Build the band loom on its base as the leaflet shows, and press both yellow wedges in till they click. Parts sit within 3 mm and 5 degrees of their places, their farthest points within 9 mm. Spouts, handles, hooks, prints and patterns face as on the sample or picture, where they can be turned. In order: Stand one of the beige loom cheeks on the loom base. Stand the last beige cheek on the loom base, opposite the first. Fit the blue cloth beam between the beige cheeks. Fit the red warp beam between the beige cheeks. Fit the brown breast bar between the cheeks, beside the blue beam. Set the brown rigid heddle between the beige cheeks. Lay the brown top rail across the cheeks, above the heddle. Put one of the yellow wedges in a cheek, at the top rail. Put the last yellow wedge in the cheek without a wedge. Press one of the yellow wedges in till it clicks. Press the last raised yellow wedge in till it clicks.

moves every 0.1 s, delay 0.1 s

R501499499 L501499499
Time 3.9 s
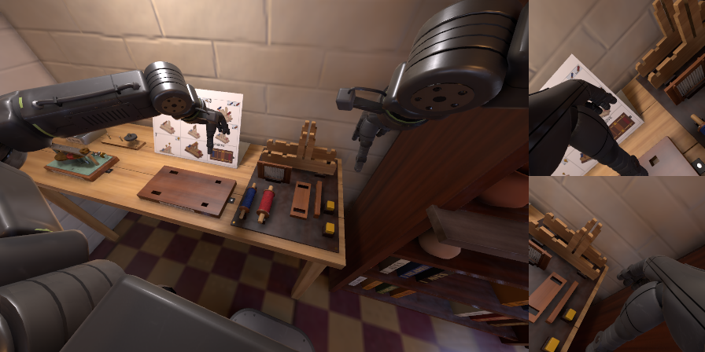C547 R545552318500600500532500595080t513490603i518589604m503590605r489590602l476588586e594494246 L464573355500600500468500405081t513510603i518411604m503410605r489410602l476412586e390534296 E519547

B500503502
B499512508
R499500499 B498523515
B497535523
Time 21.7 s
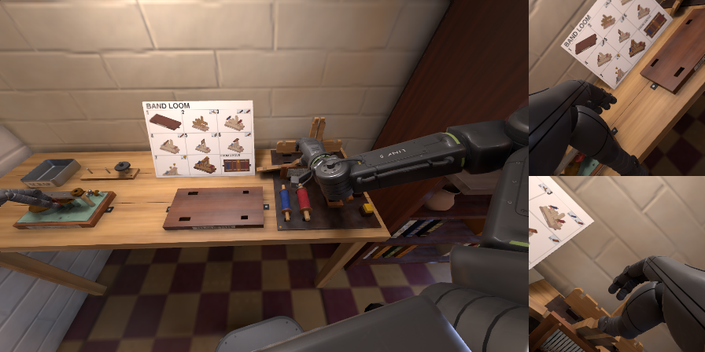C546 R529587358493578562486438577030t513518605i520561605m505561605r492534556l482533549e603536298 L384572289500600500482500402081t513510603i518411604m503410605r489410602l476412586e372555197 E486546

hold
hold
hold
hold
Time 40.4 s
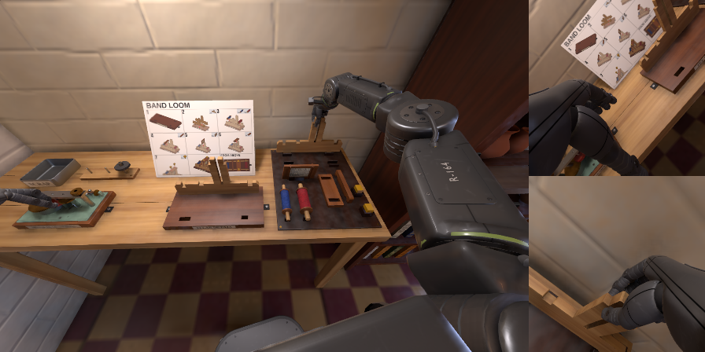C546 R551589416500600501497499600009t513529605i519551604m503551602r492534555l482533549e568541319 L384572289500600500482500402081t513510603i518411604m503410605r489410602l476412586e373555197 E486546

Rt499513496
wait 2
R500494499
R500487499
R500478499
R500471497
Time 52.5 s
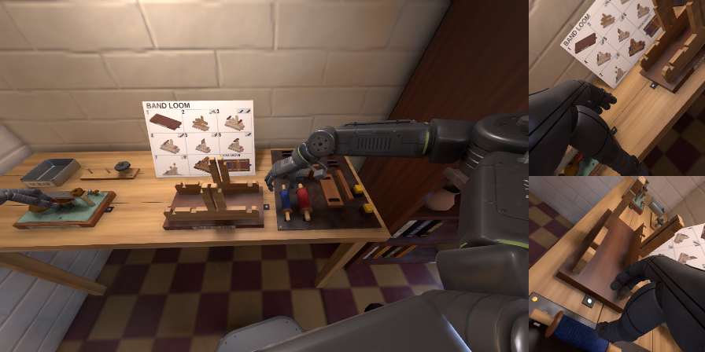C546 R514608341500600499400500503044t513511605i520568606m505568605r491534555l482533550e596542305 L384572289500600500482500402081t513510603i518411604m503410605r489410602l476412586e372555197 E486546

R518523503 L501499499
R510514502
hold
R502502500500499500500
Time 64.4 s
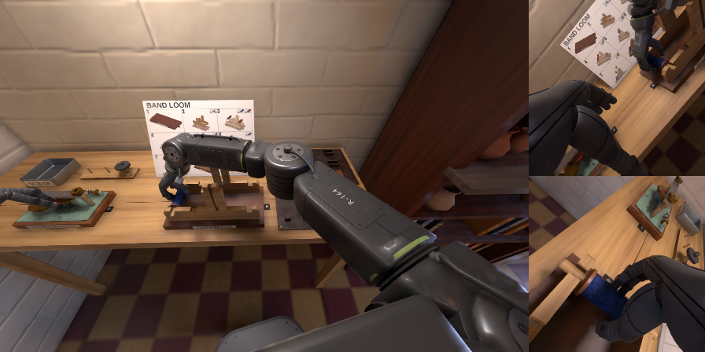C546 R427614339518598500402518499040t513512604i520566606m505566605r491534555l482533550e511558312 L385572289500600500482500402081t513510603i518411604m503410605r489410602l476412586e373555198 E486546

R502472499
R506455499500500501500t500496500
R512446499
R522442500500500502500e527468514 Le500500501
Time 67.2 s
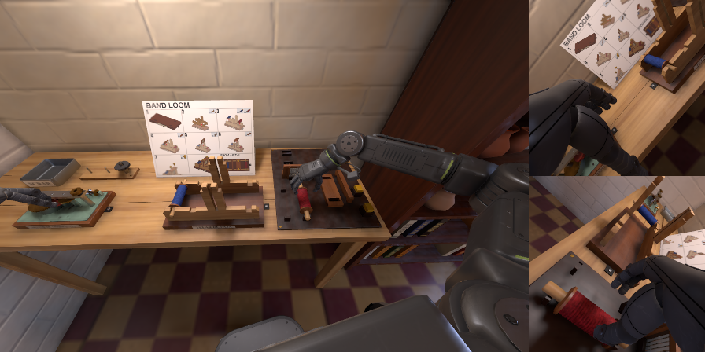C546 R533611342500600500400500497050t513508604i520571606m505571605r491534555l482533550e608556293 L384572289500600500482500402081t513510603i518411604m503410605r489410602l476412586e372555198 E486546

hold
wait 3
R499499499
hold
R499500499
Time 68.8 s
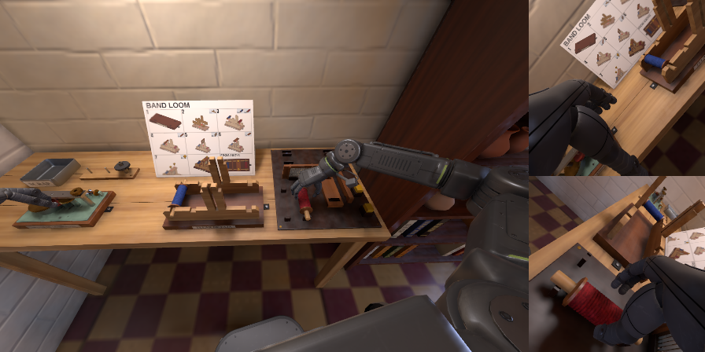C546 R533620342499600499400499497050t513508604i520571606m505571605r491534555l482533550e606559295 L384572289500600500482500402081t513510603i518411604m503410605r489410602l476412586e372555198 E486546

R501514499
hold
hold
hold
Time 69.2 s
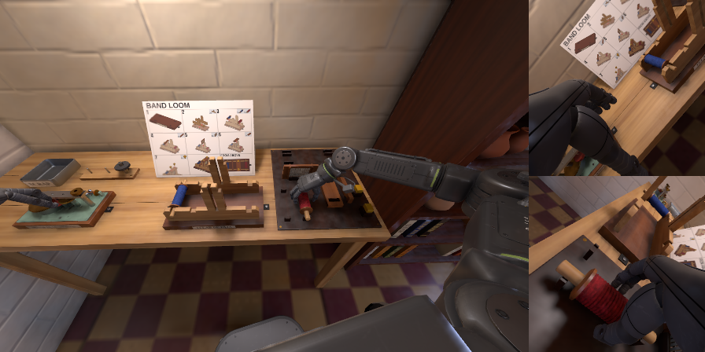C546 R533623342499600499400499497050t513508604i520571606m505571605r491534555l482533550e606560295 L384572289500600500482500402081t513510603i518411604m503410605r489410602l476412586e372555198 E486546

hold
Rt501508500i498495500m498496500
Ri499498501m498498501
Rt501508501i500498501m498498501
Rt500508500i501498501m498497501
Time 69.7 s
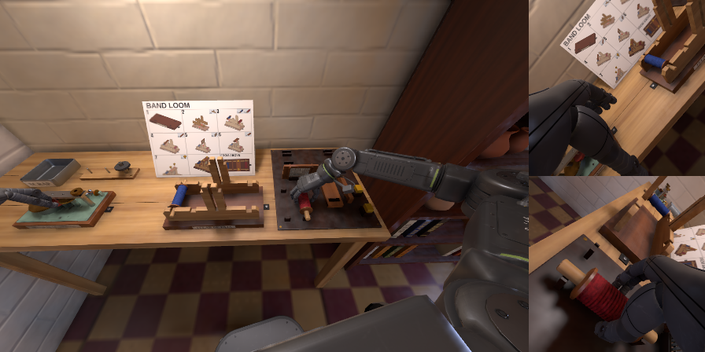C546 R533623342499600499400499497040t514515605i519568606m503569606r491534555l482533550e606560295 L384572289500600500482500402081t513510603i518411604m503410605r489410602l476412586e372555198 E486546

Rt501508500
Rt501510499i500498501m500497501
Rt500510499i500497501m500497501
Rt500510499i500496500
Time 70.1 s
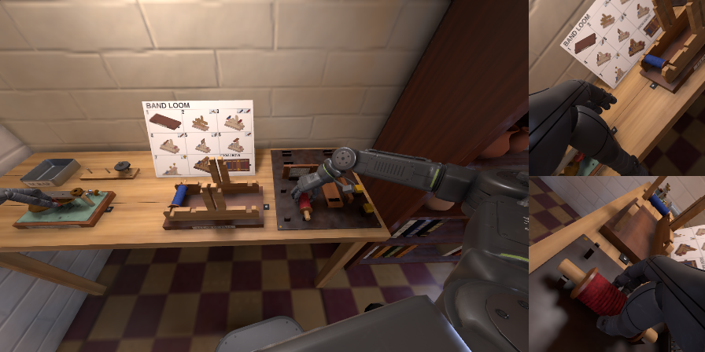C546 R533623342499600499400499497034t514519605i519566607m502566607r491534555l482533550e606560295 L384572289500600500482500402081t513510603i518411604m503410605r489410602l476412586e372555198 E486546

Rt499510499i500494500
Rm501496500
hold
Rt498511499
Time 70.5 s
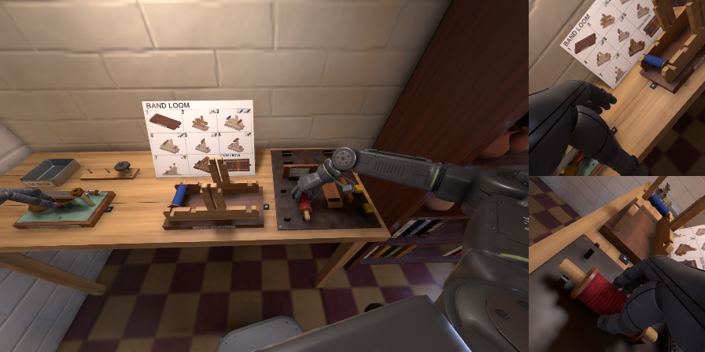C546 R533623342499600499400499497033t513519606i520565608m503565608r491534555l482533550e606560295 L384572289500600500482500402081t513510603i518411604m503410605r489410602l476412586e372555198 E486546

hold
hold
R499492499
R498485499
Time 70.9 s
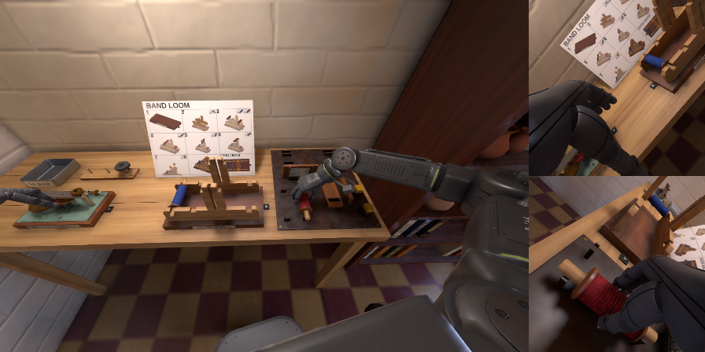C546 R533623342499600499400499497033t513519607i520564608m503565608r491534555l482533550e606560295 L384572289500600500482500402081t513510603i518411604m503410605r489410602l476412586e372555198 E486546

R491475499
R482469498
R468465498
R455465498
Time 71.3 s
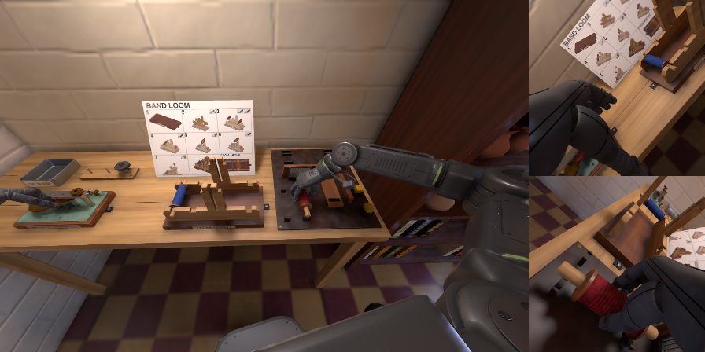C546 R530616342499600499400499497033t511520606i520565608m503566608r491534555l482533550e605558296 L384572289500600500482500402081t513510603i518411604m503410605r489410602l476412586e372555198 E486546

R442467498e471492530
R434470497
R430475496
R429481496
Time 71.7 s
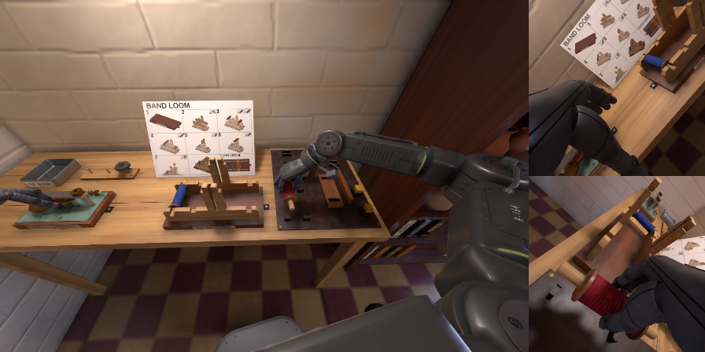C546 R510606342500600499400500497033t511520606i520565608m503566608r491534555l482533550e595556306 L384572289500600500482500402081t513510603i518411604m503410605r489410602l476412586e372555198 E486546

R434489496
R441496497e456497526
R454505497e464501519
R467510498
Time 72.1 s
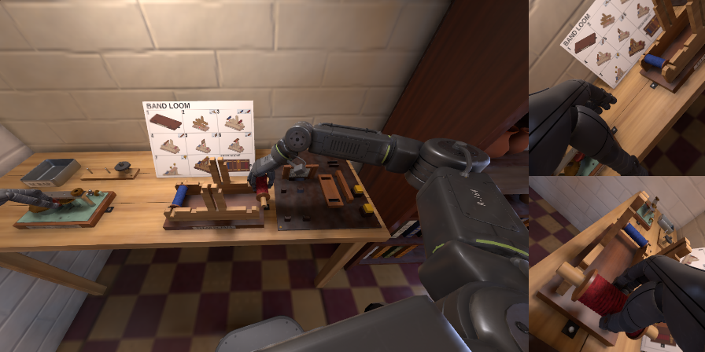C546 R490604341500600499400500497033t511520606i520565608m503566608r491534555l482533550e582555315 L384572289500600500482500402081t513510603i518411604m503410605r489410602l476412586e373555197 E486546

R481510498
hold
hold
hold
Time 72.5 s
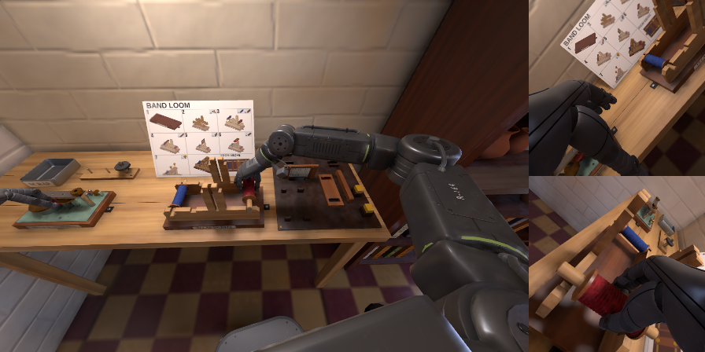C546 R485606341500600499400500497033t511520606i520565608m503566608r491534555l482533550e577556316 L384572289500600500482500402081t513510603i518411604m503410605r489410602l476412586e373555197 E486546

R501500499
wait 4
R502499499
hold
hold
hold
R502500499501502500500
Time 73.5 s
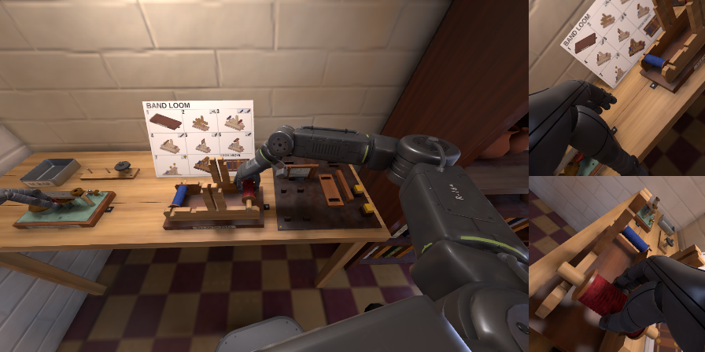C546 R485606341499600499400499497033t511520606i520565608m503566608r491534555l482533550e578556316 L384572289500600500482500402081t513510603i518411604m503410605r489410602l476412586e372555198 E486546

R502501499501504500500
R503502499501506500500
R503502499500506500500
R502502499
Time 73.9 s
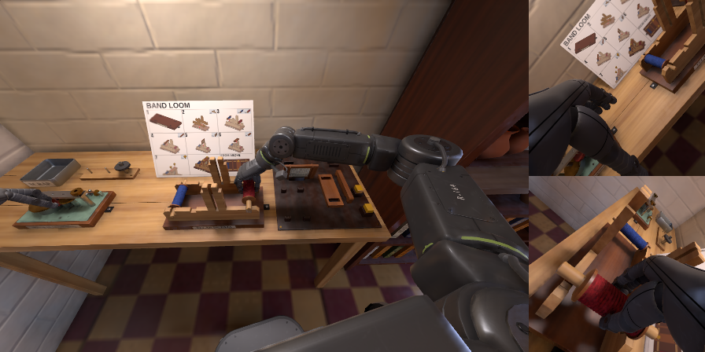C546 R486607341500600500400500502033t511520606i520565608m503566608r491534555l482533550e579556316 L384572289500600500482500402081t513510603i518411604m503410605r489410602l476412586e372555198 E486546

R502503499
R501504499500501500500
R501504499
R501506499
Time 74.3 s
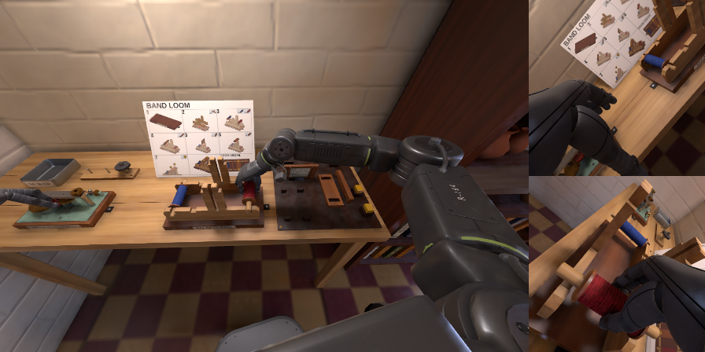C546 R486608341500600500400500504033t511520606i520565608m503566608r491534555l482533550e579557316 L384572289500600500482500402081t513510603i518411604m503410605r489410602l476412586e373555198 E486546

R501507499
R501510499
R501511499
R501513500
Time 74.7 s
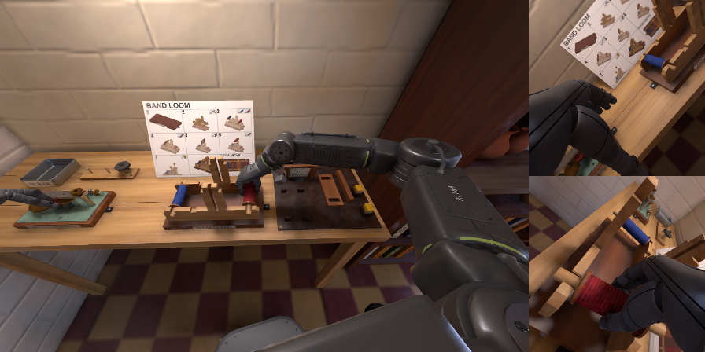C546 R486611341500600500400500504032t511520606i520565608m503566608r491534555l482533550e579558316 L384572289500600500482500402081t513510603i518411604m503410605r489410602l476412586e372555198 E486546

R501513500
R501510499
hold
hold
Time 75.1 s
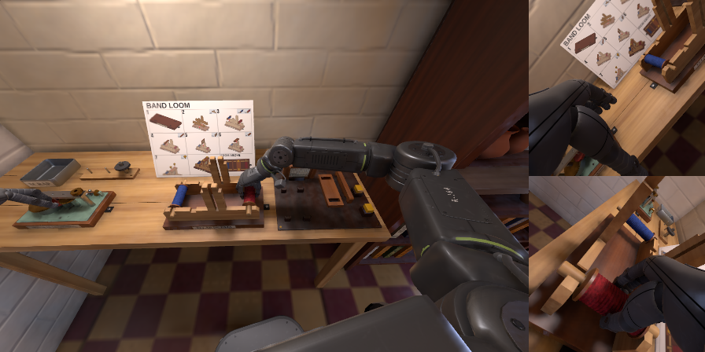C546 R486614341500600500400500504032t511520606i520565608m503566609r491534555l482533550e578560316 L384572289500600500482500402081t513510603i518411604m503410605r489410602l476412586e372555198 E486546

hold
Rt500503500i500496500m500497500
Rt500501500i500499500m500499500
Rt500499500i500501500m500501500
Rt500499500i500502500m500502500
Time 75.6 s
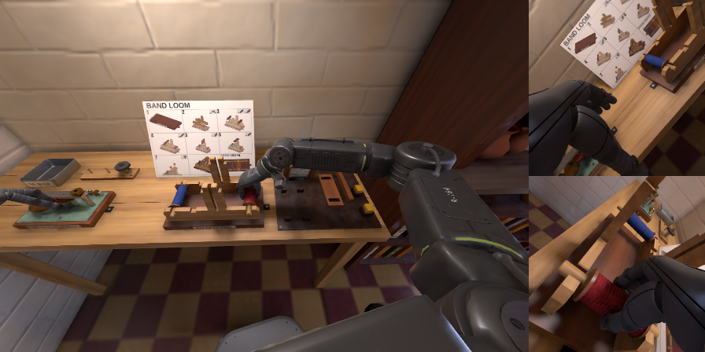C546 R486615340500600500400500504034t510519606i520566608m503567609r491534555l482533550e578560316 L384572289500600500482500402081t513510603i518411604m503410605r489410602l476412586e373555198 E486546

Rt500498500i499502500m500502500
Rt500498499i499503499m500503499
Rt501494499i499504499m500504499
Rt502492499i500504498m501506498
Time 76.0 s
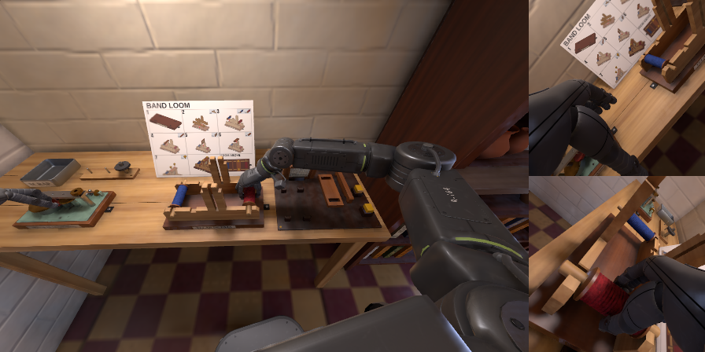C546 R486615340500600500400500504040t510517606i519568607m503570608r491534555l482533550e578560316 L384572289500600500482500402081t513510603i518411604m503410605r489410602l476412586e372555198 E486546

Rt502490499i501505498m502508498
Rt501494499i501502499m502504498
Ri501500499m501499499
Rt501500499m501496499
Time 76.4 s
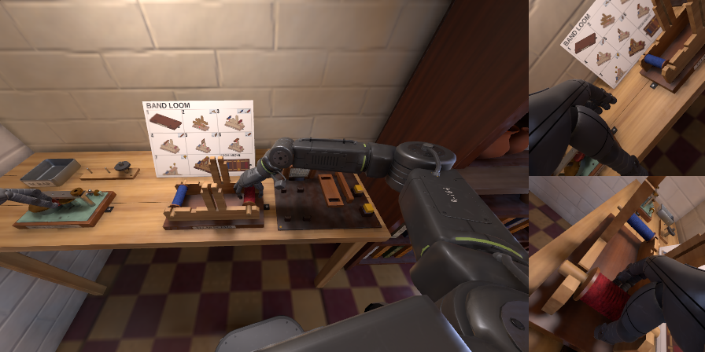C546 R486615340500600500400500504052t512508605i520571605m505574606r491534555l482533550e578560316 L384572289500600500482500402081t513510603i518411604m503410605r489410602l476412586e372555198 E486546

Ri500498500m500495500
hold
Rm500498500
hold
hold
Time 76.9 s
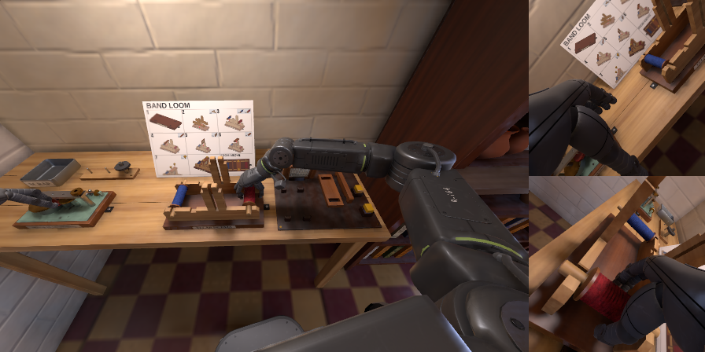C546 R486615340500600500400500504049t513509604i520570606m505570605r491534555l482533550e578560316 L384572289500600500482500402081t513510603i518411604m503410605r489410602l476412586e372555198 E486546

R501487500
R502476500
R509470501
R518471503501500499500e512485496
R532475506e523486490
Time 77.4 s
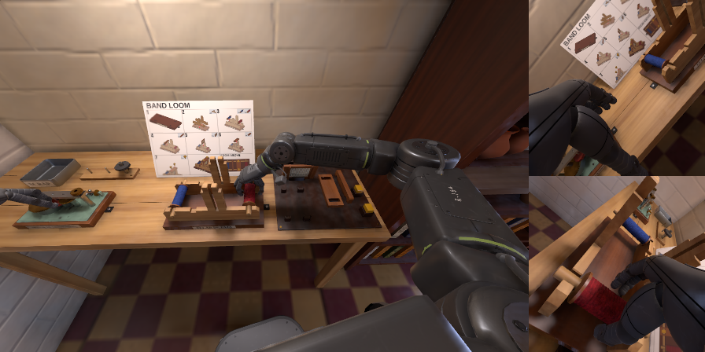C546 R488607341500600500400500504048t513509604i520570606m505570605r491534555l482533550e580557315 L384572289500600500482500402081t513510603i518411604m503410605r489410602l476412586e373555198 E486546

R545480509501499498500e530489485
R556485512501499498500e534492481
R564488514501498498500e538494476
R568491515501498498500
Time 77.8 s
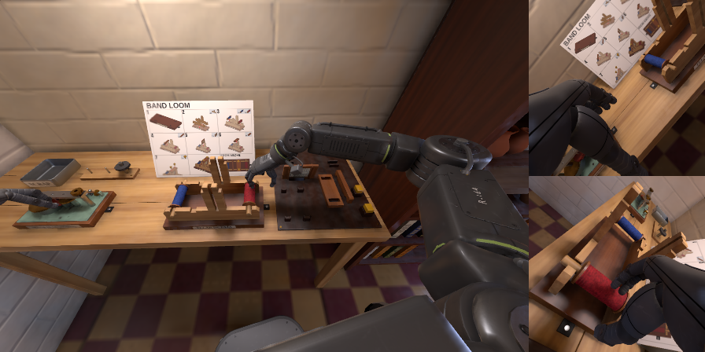C546 R500602344501600501400501503048t513509604i520570606m505570605r491534555l482533550e590554310 L384572289500600500482500402081t513510603i518411604m503410605r489410602l476412586e372555198 E486546

R570494515501498497500
R571497514501499497500
R571499515502499497500
R571501515502499497500
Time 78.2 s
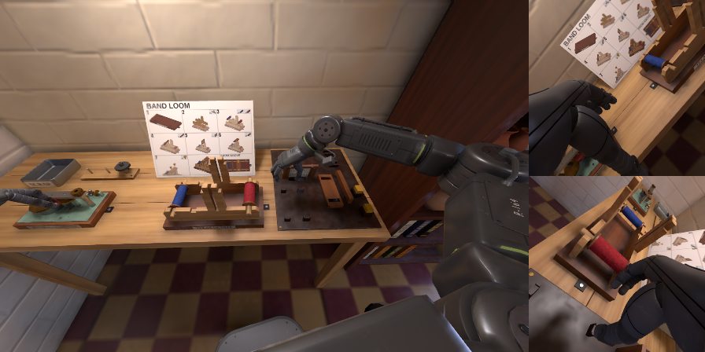C546 R525601350504600503400504501048t513509604i520570606m505570605r491534555l482533550e601553301 L384572289500600500482500402081t513510603i518411604m503410605r489410602l476412586e372555198 E486546

R570503515502498496500
R570505515502498496500
R570507515502498496500e515496483
R569510515
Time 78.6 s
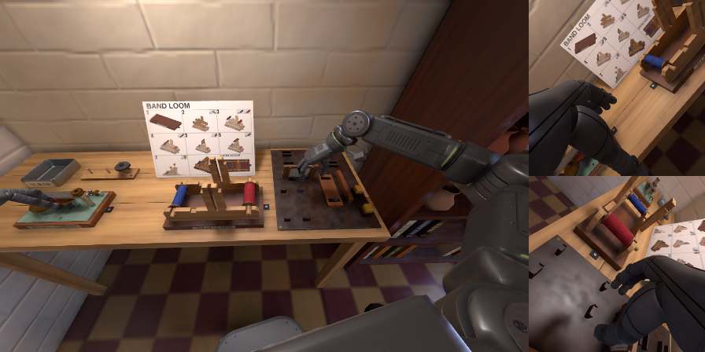C546 R546602355507600505400507500048t513509604i520570606m505570605r491534555l482533550e607553294 L384572289500600500482500402081t513510603i518411604m503410605r489410602l476412586e372555198 E486546

R568514514502499497500
R563518514
R557522512501499497500
R546525509501499498500
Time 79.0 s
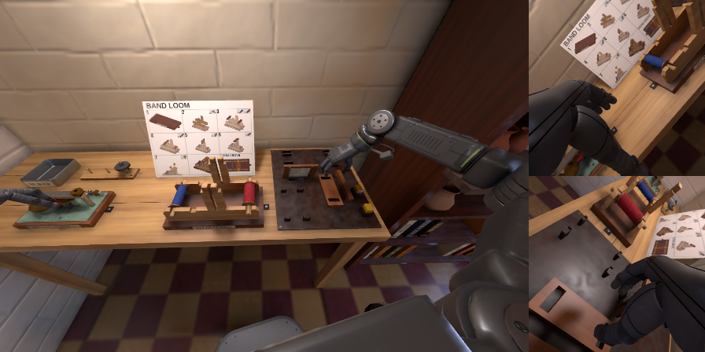C546 R564606359509599507400509499048t513509604i520570606m505570605r491534555l482533550e610553291 L384572289500600500482500402081t513510603i518411604m503410605r489410602l476412586e372555198 E486546

R533525506
R520518503
R510510502
hold
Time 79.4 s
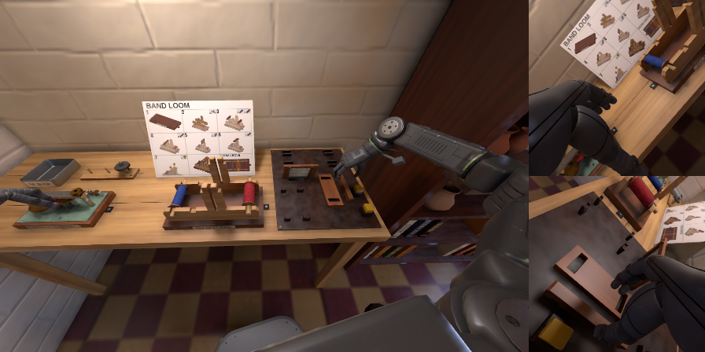C546 R575613361510599507401510498048t513509604i520570606m505570605r491534555l482533550e610555291 L384572289500600500482500402081t513510603i518411604m503410605r489410602l476412586e372555198 E486546

hold
hold
R500499499
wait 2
R499499499
hold
R499499499
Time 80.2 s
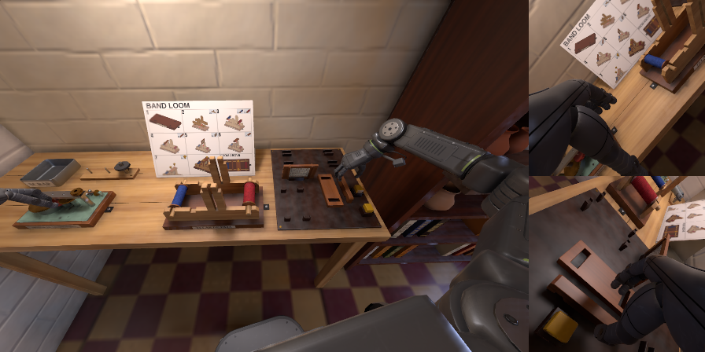C546 R575614362511599508401511498048t513509604i520570606m505570605r491534555l482533550e610555291 L384572289500600500482500402081t513510603i518411604m503410605r489410602l476412586e372555198 E486546

hold
hold
R500507499t500505501i500495500m500495500
R501514499
R502522500t500505500i500495500m500495500
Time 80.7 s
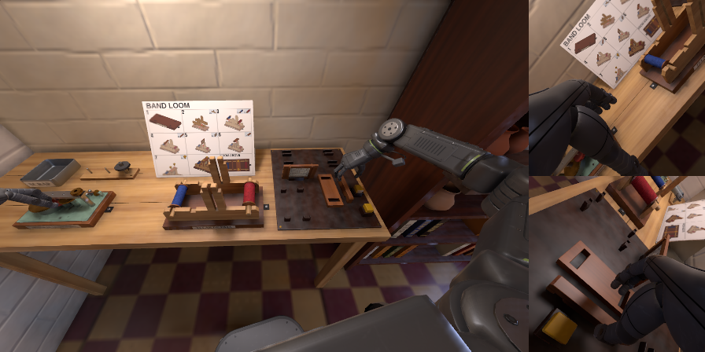C546 R575614362511599508401511498044t513511605i520567606m505568605r491534555l482533550e610556291 L384572289500600500482500402081t513510603i518411604m503410605r489410602l476412586e372555198 E486546

R503526500t500504500i500495500m500495500
R503525500t500504500m500495500
R502521500t500501500i500499500m500499500
R501513500t500505499i500497499m500498499
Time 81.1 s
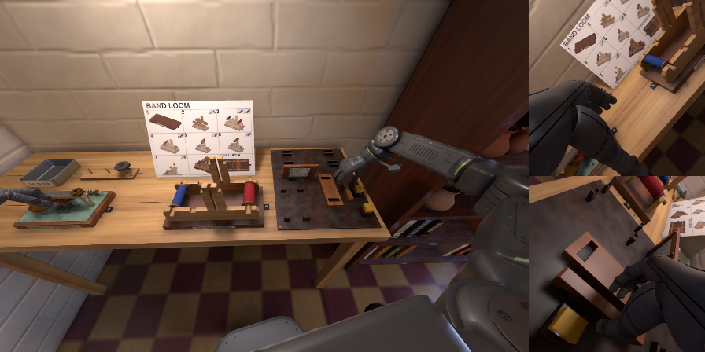C546 R576623362510599507401511498033t513516605i520562606m505561605r491534555l482533550e608558292 L384572289500600500482500402081t513510603i518411604m503410605r489410602l476412586e372555198 E486546

Rt500502500i500499500m500499500
Rt500503500i500498500m500497500
Rt500507499i500496500m500496499r500500498l501500499
Rt499500500i500501500m500501500r500500501l501500501
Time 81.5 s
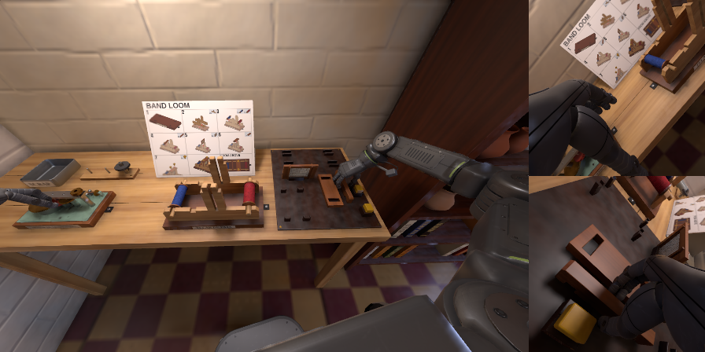C546 R576625362510599508401511498028t513519604i520560605m505560605r491534555l482533549e608559292 L384572289500600500482500402081t513510603i518411604m503410605r489410602l476412586e372555198 E486546

Ri500501500m500502500r500500501
Rt501505500i498498500m499497500l500500501
Rt500506500i499495499m499495498
Rt500506500i500495499m499495498
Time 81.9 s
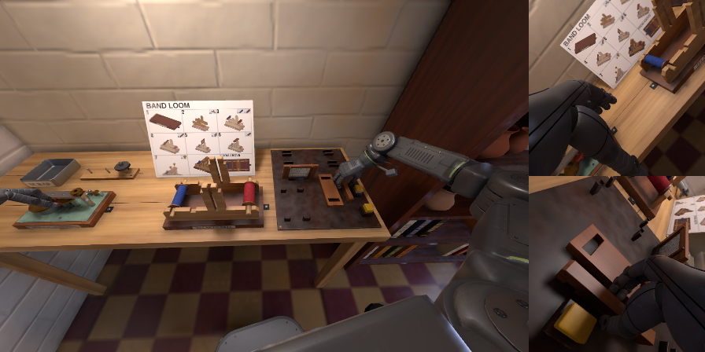C546 R576625362511599508401511498023t513522604i519558605m505558605r491534556l482533550e608559292 L384572289500600500482500402081t513510603i518411604m503410605r489410602l476412586e372555198 E486546

Rt500506500i500495499m499495498
Rt501507500i500495499m499495498
Rt501507499i499495498m500495498
Rt501510498i500495499m500495498
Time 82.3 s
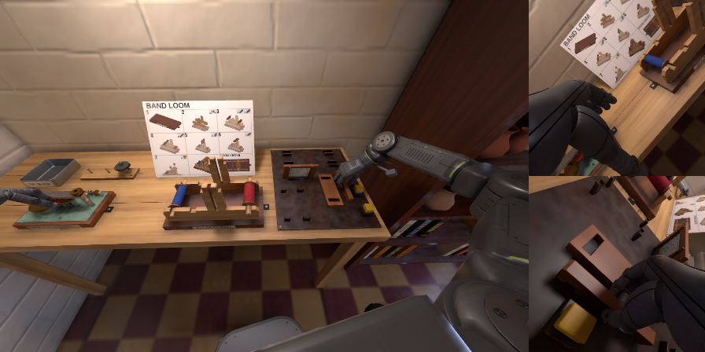C546 R576625362511599508401511498013t513527605i519553604m503553603r491534556l482533550e608559292 L384572289500600500482500402081t513510603i518411604m503410605r489410602l476412586e372555198 E486546

Rt500510498i500495499m500495498
Ri500495498
Rt499511497
hold
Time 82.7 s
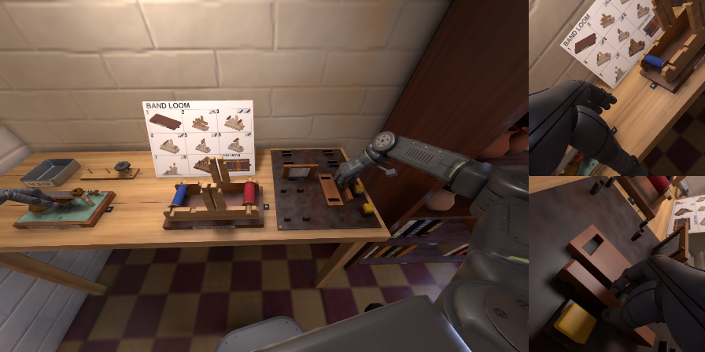C546 R576625362511599508401511498012t513528605i519552604m503552602r491534556l482533550e608559293 L384572289500600500482500402081t513510603i518411604m503410605r489410602l476412586e372555198 E486546

Rt499511497
hold
hold
R500492499
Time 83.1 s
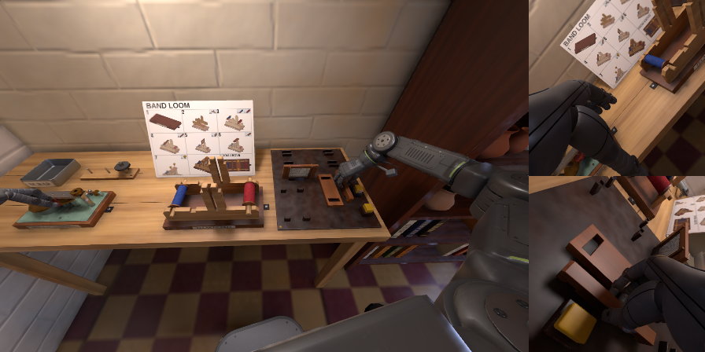C546 R576625362511599508401511498011t512528605i519552603m503552602r491534556l482533550e608559293 L384572289500600500482500402081t513510603i518411604m503410605r489410602l476412586e372555198 E486546

R499482499
R495470498
R488460497
R476452495500499500500e503484498
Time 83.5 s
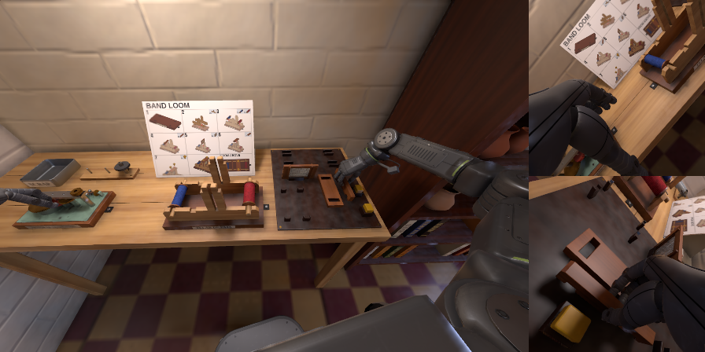C546 R575619362511599508401511498012t512528605i519552603m503552602r491534556l482533550e609557291 L384572289500600500482500402081t513510603i518411604m503410605r489410602l476412586e372555198 E486546

R465447493
R454447491
R446449489
R440453488
